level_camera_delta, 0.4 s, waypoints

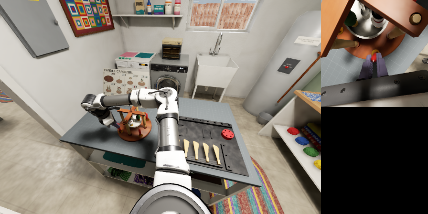R -271 532 429, 26 95 16, 54 -1 -84, 11. Base. Camera 1442, 0 66 75, 100 0 0

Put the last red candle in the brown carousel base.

R500511500500500500489
